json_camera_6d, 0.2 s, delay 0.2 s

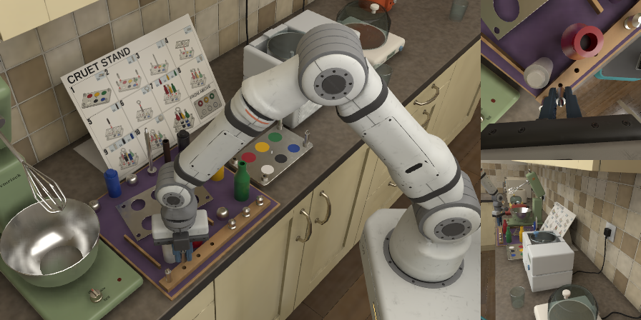R -123 205 1131, -1 71 70, 99 -9 11, 13. Base. Camera 1011, 1 -71 -70
{"arm": {"position": [-0.123, 0.205, 1.131], "rotation": [-0.137, -0.699, 0.702, 0.991, -0.087, 0.107], "gripper": 0.013}, "base": [0.000, 0.000, 0.000]}

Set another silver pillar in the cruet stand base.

{"arm": {"position": [-0.087, 0.115, 1.115], "rotation": [-0.272, -0.678, 0.683, 0.962, -0.185, 0.199], "gripper": 0.008}, "base": [0.000, 0.000, 0.000]}
